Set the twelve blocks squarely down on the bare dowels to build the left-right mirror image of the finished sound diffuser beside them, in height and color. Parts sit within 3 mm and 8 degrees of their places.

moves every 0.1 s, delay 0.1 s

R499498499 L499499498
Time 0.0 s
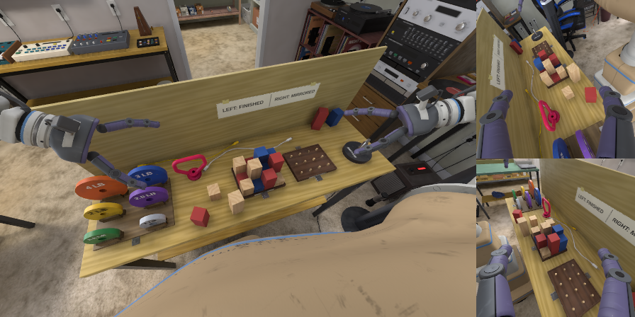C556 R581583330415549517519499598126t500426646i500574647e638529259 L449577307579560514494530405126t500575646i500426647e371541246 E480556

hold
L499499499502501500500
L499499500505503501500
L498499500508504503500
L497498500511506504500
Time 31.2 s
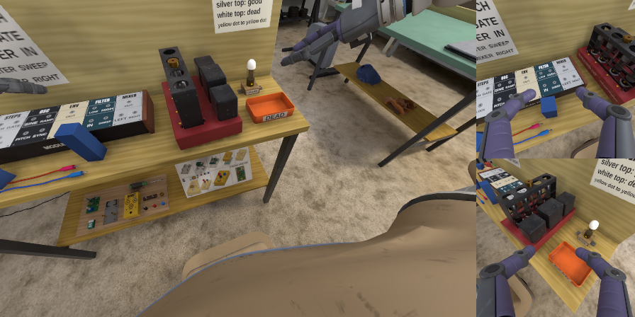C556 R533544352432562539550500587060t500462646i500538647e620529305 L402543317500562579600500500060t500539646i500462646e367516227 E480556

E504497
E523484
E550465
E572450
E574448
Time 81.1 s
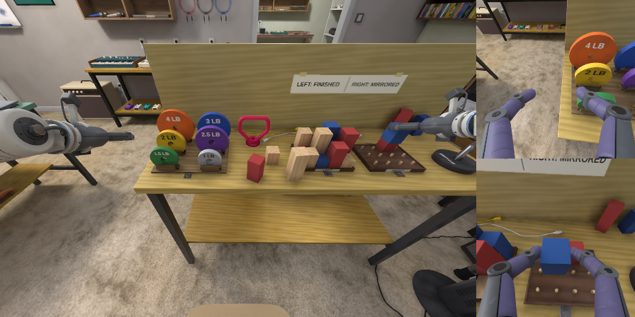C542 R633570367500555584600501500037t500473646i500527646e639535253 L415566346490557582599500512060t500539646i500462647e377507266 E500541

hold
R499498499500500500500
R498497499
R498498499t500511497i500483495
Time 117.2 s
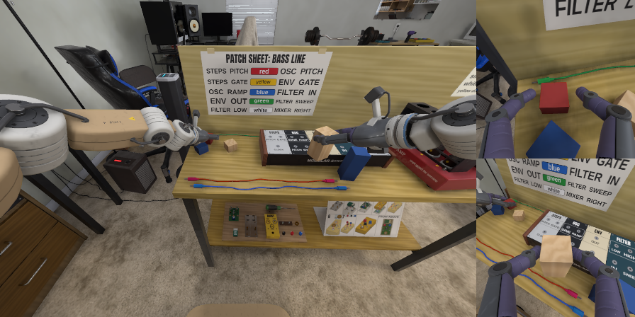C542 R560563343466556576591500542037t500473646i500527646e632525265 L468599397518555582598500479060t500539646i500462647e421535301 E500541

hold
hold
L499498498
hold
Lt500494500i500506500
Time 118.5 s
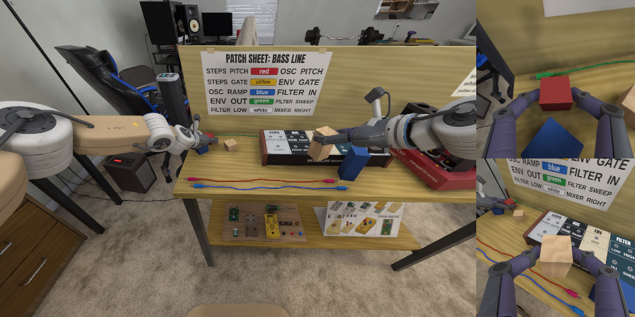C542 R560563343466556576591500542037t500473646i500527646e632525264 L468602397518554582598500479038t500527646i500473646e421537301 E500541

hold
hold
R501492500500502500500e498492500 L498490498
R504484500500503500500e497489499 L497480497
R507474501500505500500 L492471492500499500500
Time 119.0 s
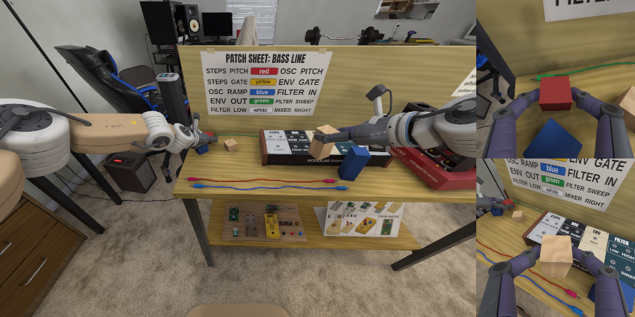C542 R560560343467556576592500540037t500473646i500527646e631523264 L468599396518554582598500479037t500527646i500473646e421536301 E500541

R509468502500506500500 L487465486500498500500
R510462503500507500500 L479463481500496500500
R511459504500508500500 L474465476500495500500
R511461503500508500500 L470469472500495500500
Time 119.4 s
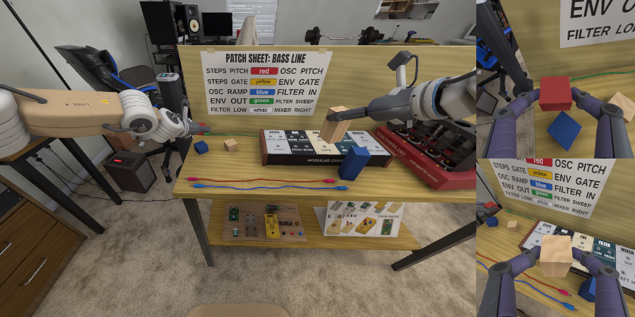C542 R565546345474556579595500531037t500473646i500527646e630516263 L461584390515554583598500483037t500527646i500473646e413525298 E500541

R510466502500508499500 L468472470499495500500
R507474502500506499500 L467473470499494500500
R504482501500504500500e494487498 L467474470500494501500e478479480
R502490500e497491497 L468474469500494501500
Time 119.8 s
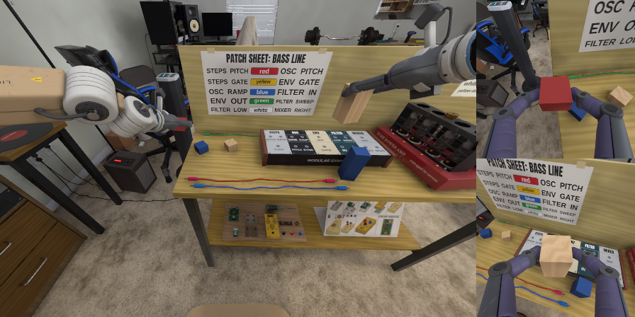C542 R570534346482556581598500522037t500473646i500527646e626509263 L448573378508554584600499490037t500527646i500473646e400516290 E500541

L468474470499494500500
L467474470499494500500
L467474470499493500500
L468474470499493500500
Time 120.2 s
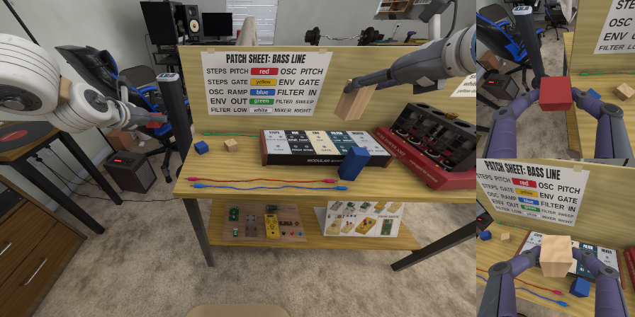C542 R570533347482556581598501521037t500473646i500527646e625507262 L435563366502554584600500497037t500527646i500473646e389508279 E500541

L469474470500494501500
L470476472500494501500
L473479475499495500500
L480484481499496500500
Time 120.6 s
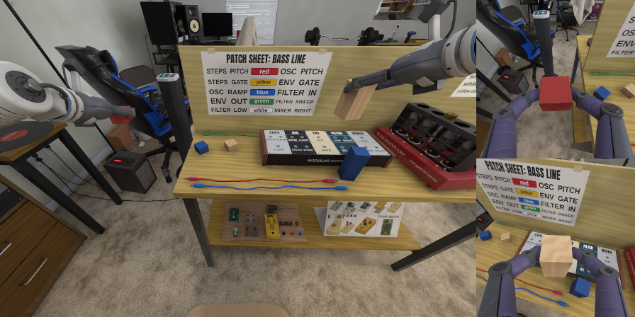C542 R570533347482556581598500521037t500473646i500527646e625507263 L420551353494554584600500507037t500527646i500473646e381504267 E500541

L486488487
L494494493499498500500
hold
L500498499
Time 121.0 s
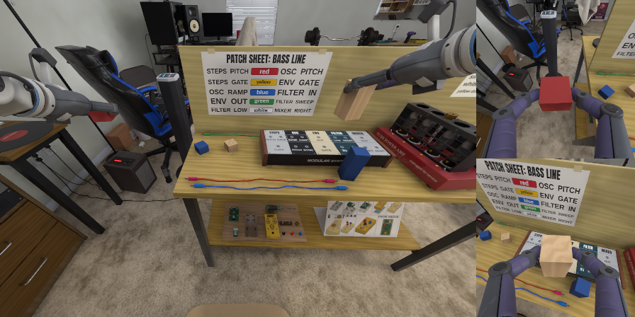C542 R570533347482556581598500521037t500473646i500527646e625507263 L415548348491555583599500510037t500527646i500473646e377504262 E500541

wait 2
L500499499
R501499499
L501499499
L501499499
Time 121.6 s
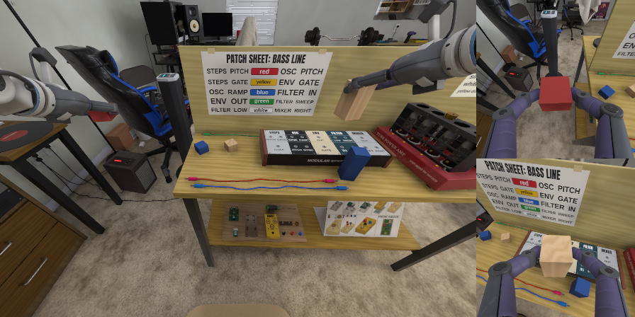C542 R570533347482556581598500521037t500473646i500527646e625507263 L415548348491555583599500511037t500527646i500473646e377503262 E500541

hold
R500498498
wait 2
B499497501
B498493502
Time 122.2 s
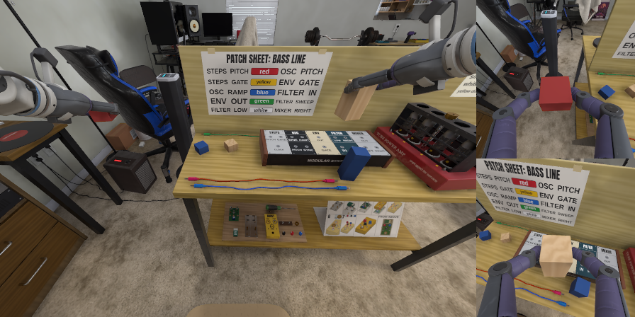C542 R570533347482556581598500521037t500473646i500527646e626507263 L415548348491555583599500511037t500527646i500473646e377503262 E500541

B498489502
B497485503
B496482504
B496478505
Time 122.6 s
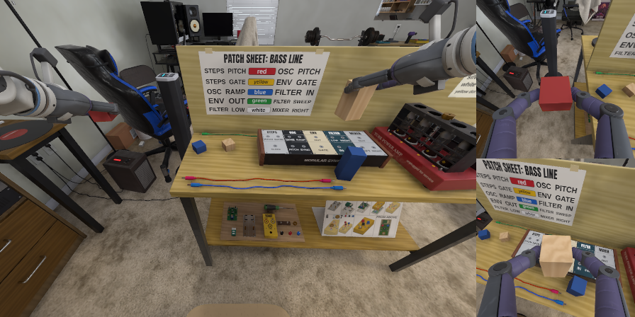C542 R571533347483556581598500521037t500473646i500527646e626507262 L415548348491555583599500511037t500527646i500473646e378503262 E500541

B495475506
B494471507
B494468507
B493464508
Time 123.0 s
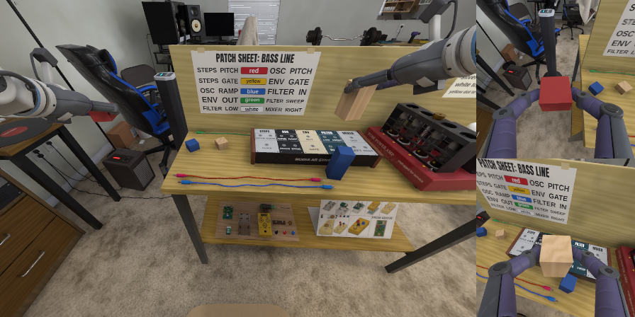C542 R570533347483556581598500521037t500473646i500527646e626507262 L415548348491555583599500511037t500527646i500473646e378503262 E500541

B492461509
B492458510
B491455510
B490451511
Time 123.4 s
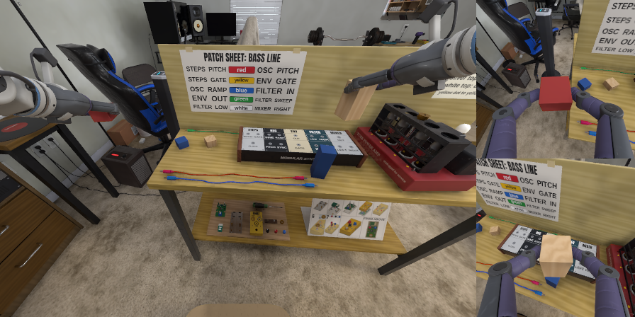C542 R570533347483556581598500521037t500473646i500527646e626507263 L415548348491555583599500511037t500527646i500473646e377503262 E500541

B490449512
B490447512
B489444513
R501499499 B489442513
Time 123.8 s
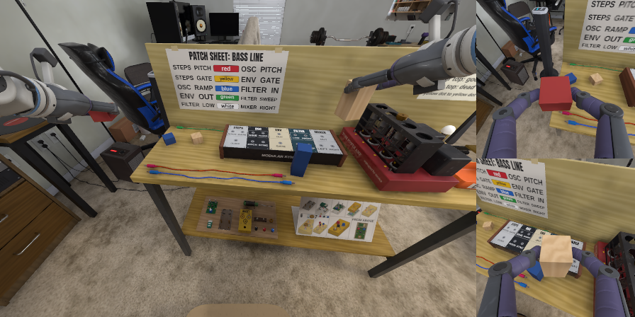C542 R570533347483556581598500521037t500473646i500527646e626507263 L415548348491555583599500511037t500527646i500473646e378503262 E500541

B489441514
B488438514
B488437514
B487434515
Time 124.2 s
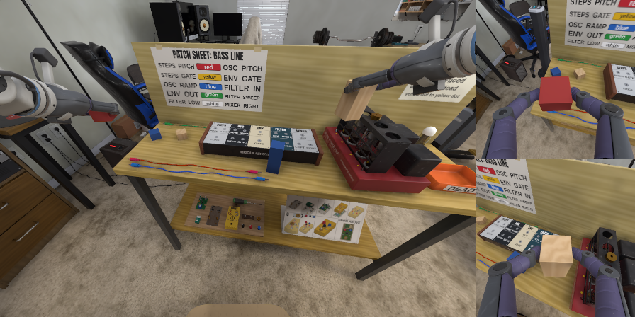C542 R571533347483556581598500521037t500473646i500527646e626507262 L415548348491555583599500511037t500527646i500473646e378503262 E500541

B487431516
B487431516
B487431516
B487431516
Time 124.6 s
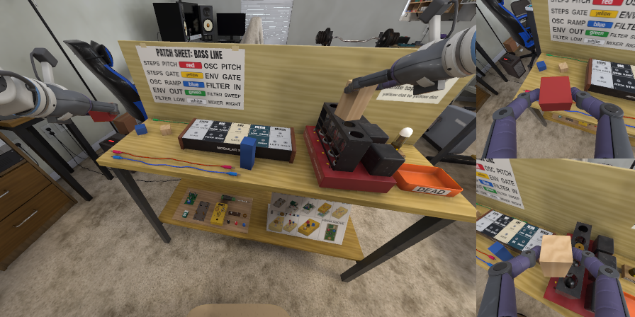C542 R571533347483556581598500521037t500473646i500527646e629507263 L415548348491555583599500511037t500527646i500473646e381503260 E500541

B486429516
B486427517
B486428516
B486428516
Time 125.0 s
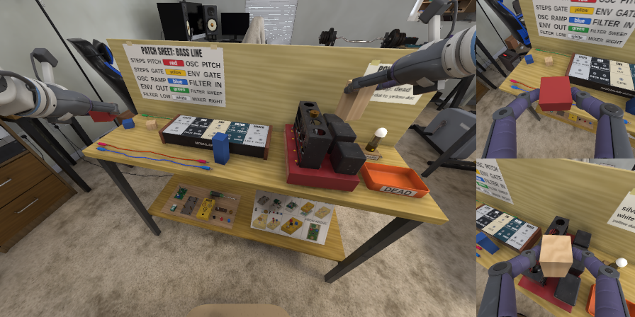C542 R571533347483556581598500521037t500473646i500527646e626507263 L415548348491555583599500511037t500527646i500473646e377503262 E500541

B486428516
B486428517
B487429517
B487430516
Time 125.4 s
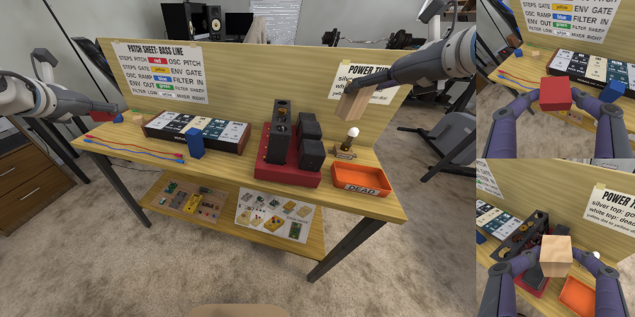C542 R571533347482556581598500521037t500473646i500527646e626507263 L415548348491555583599500511037t500527646i500473646e378503262 E500541

B486428516
B487432515
B487432516
B488435515
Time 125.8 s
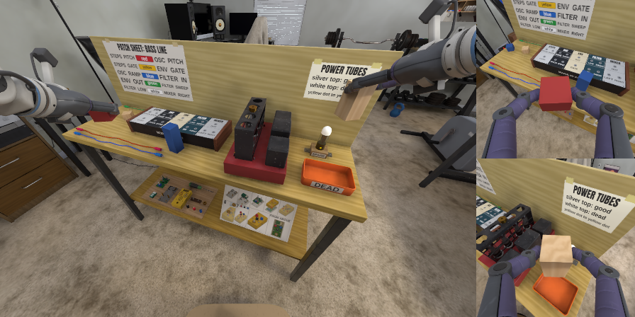C542 R571533347482556581598500521037t500473646i500527646e625507263 L415548348491555583599500511037t500527646i500473646e377503262 E500541

B488435515
B488436515
B488438514
B488442513
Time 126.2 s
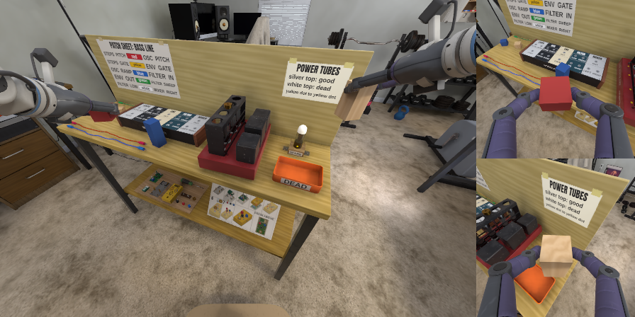C542 R571533347483556581598500521037t500473646i500527646e626507263 L415548348491555583599500511037t500527646i500473646e378503262 E500541

B489444513
B490446513
B490448512
B490451511
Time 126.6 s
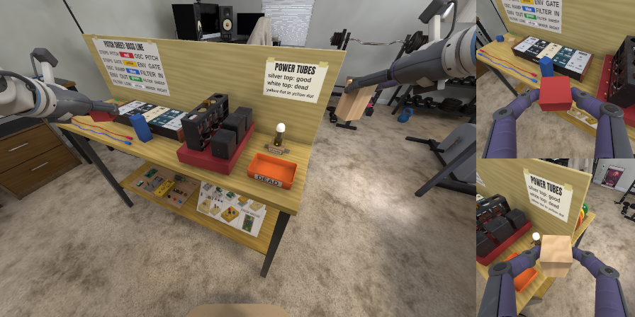C542 R571533347482556581598500521037t500473646i500527646e626507263 L415548348491555583599500511037t500527646i500473646e377503262 E500541

B491455510
B491456510
B492460509
B493462509
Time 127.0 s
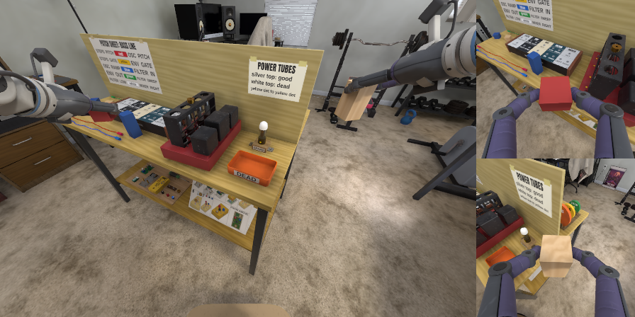C542 R571533347482556581598501521037t500473646i500527646e627507263 L415548348491555583599500511037t500527646i500473646e379503261 E500541

B493466508
B494470507
B495473506
B495476505
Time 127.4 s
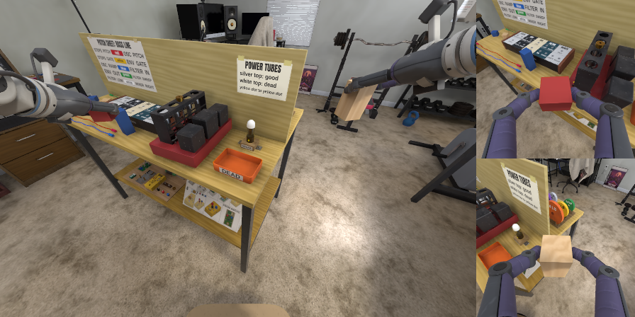C542 R571533347482556581598501521037t500473646i500527646e625507263 L415548348491555583599500511037t500527646i500473646e377503262 E500541

B496480504
B497485504
B498488503
B498491502
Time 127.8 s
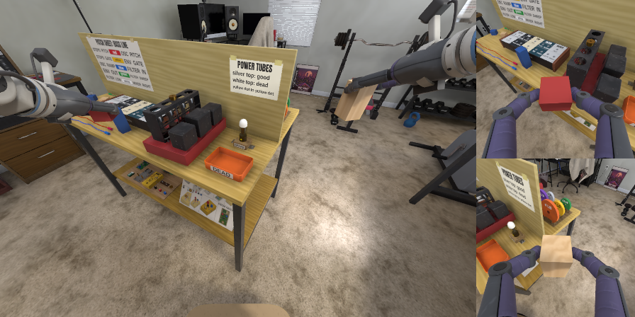C542 R570533347482556581598501521037t500473646i500527646e625507263 L415547348491555583599500511037t500527646i500473646e377503262 E500541

B499495501
hold
hold
hold
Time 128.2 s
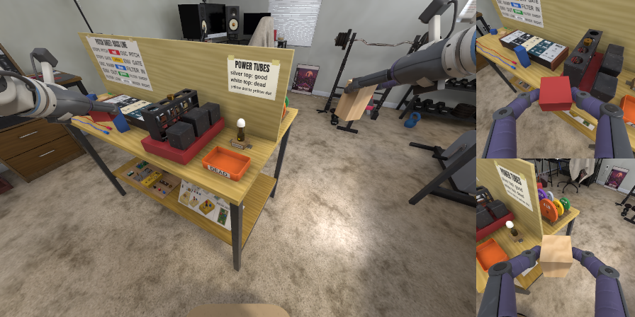C542 R571533347482556581598500521037t500473646i500527646e625507263 L415548348491555583599500511037t500527646i500473646e377503262 E500541

B500498501
B500494504
B501488507
B502483510
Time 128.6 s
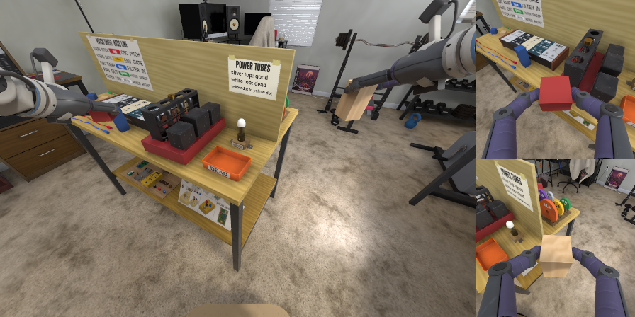C542 R571533347483556581598500521037t500473646i500527646e626507262 L415548348491555583599500511037t500527646i500473646e378503262 E500541

B502478514
B503473517
B503468520
B504464523
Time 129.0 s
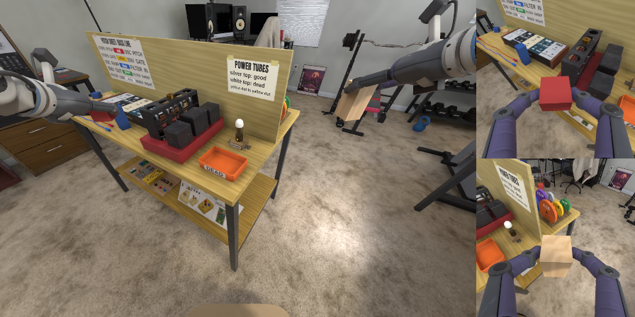C542 R571533347483556581598500521037t500473646i500527646e626507263 L415548348491555583599500511037t500527646i500473646e378503262 E500541

B504459526
B505455528
B505451530
B506447533
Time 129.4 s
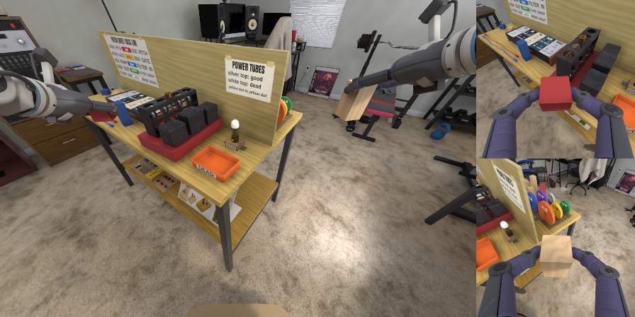C542 R571533347483556581598500521037t500473646i500527646e626507263 L415548348491555583599500511037t500527646i500473646e378503262 E500541

B506444535
B507440537
B507438539
B508434541
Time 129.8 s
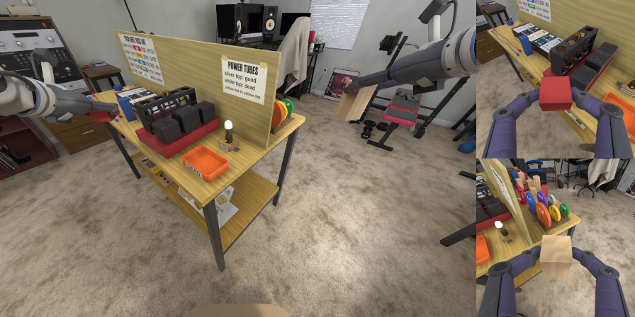C542 R571533347483556581598500521037t500473646i500527646e626507263 L415548348491555583599500511037t500527646i500473646e378503262 E500541

B508432543
B508431543
B508430544
B509428545
